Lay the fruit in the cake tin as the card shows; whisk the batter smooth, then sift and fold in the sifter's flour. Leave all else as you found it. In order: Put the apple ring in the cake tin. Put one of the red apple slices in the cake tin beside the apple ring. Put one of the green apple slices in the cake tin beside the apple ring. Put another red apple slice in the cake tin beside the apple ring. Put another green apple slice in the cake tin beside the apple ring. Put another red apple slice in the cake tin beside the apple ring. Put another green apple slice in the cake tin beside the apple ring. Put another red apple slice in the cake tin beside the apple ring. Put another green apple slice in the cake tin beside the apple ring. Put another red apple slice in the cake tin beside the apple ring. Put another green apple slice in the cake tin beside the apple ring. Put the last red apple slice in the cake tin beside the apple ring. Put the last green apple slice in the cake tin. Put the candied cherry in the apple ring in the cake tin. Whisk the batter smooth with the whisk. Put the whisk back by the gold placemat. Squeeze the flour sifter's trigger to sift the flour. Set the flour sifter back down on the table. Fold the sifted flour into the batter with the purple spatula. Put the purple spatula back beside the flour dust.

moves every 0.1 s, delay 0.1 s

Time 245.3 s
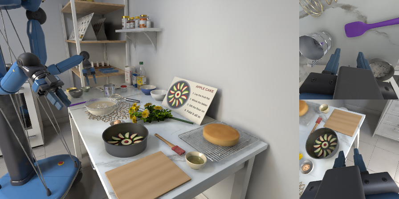C519 R416567404565570469457500410026e313560453 L377595597510599507404512475046e304560556

L476503460501535512500
L475506461499535509500
L473511461497536506500
L471518462496536503500
L472527465494532499500
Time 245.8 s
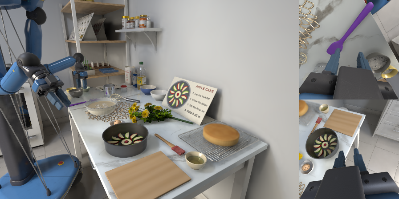C519 R416567404565570469457500410026e313560453 L364598576495600508409492540046e290557556

L474534470492527497500
L482533480494517497500
L492527491496506498500
L499516497498501499500
hold
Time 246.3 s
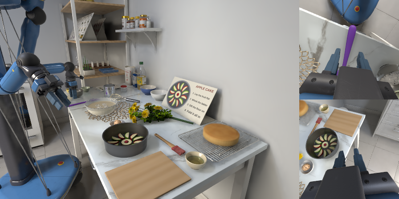C519 R416567404565570469457500410026e313560453 L353614563500600500432500574046e273551559

hold
hold
L498513500500501500500
L498527500500502500500
L499528500
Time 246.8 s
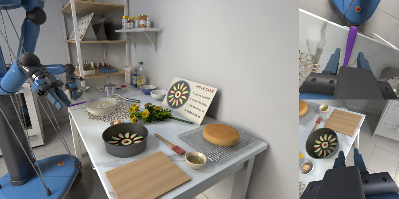C519 R416567404565570469457500410026e313560453 L353617563500600500433500574046e273551559

L500522500500500500460
L500513500500500500460
L500504500500500500460
hold
hold
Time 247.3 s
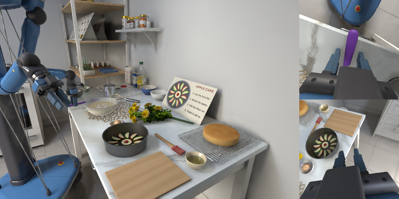C519 R416567404565570469457500410026e313560453 L352627563499600500434500575045e274552559

L500499500500500500470
hold
hold
L500498500
L500487500
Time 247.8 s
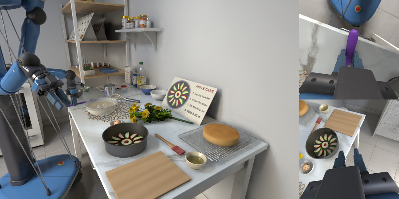C519 R416567404565570469457500410026e313560453 L352627563499600500433500575020e274552559

L501474499499499499500
L507459492495496498500
L515448483491491498500
L524446474486486497500
L532449468481483495500
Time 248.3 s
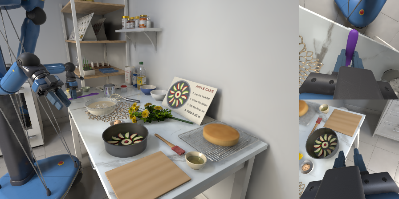C519 R416567404565570469457500410026e313560453 L355610559502600493429507570020e274552558

L537452465478482495500
L540453464475481496500
L541453464473480497500
L543453465471479499500
L544454468468480502500
